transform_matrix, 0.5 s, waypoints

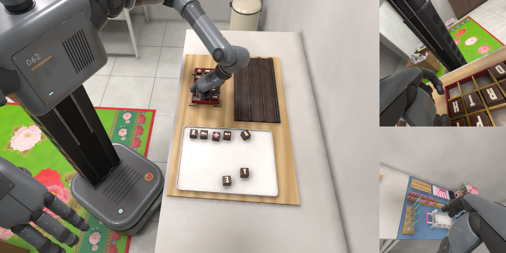R 461 -258 456, 1 -1 -100, 100 0 1, 96, tips 17 -13 122, 29 106 123, 6 107 125, -18 107 121. L 364 373 59, 2 4 -100, 70 71 4, 22, tips 17 -20 108, 26 -72 109, 6 -43 74, -13 -40 67. Camera 731 -229 890, -34 44 -83, 82 57 -3
right matrix: -0.003 1.000 0.007 0.461 1.000 0.003 -0.007 -0.258 -0.007 0.007 -1.000 0.456; gripper: 0.096; thumb: 0.017 -0.013 0.122; index: 0.029 0.106 0.123; middle: 0.006 0.107 0.125; ring: -0.018 0.107 0.121
left matrix: -0.713 0.701 0.018 0.364 0.702 0.712 0.036 0.373 0.013 0.038 -0.999 0.059; gripper: 0.022; thumb: 0.017 -0.020 0.108; index: 0.026 -0.072 0.109; middle: 0.006 -0.043 0.074; ring: -0.013 -0.040 0.067

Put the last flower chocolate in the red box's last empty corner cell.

right matrix: 0.002 1.000 0.006 0.461 1.000 -0.002 -0.004 -0.259 -0.004 0.006 -1.000 0.455
left matrix: -0.993 -0.120 -0.002 0.450 -0.120 0.992 0.025 0.289 -0.001 0.025 -1.000 0.061; index: 0.027 -0.073 0.109; middle: 0.006 -0.044 0.074; ring: -0.013 -0.040 0.066
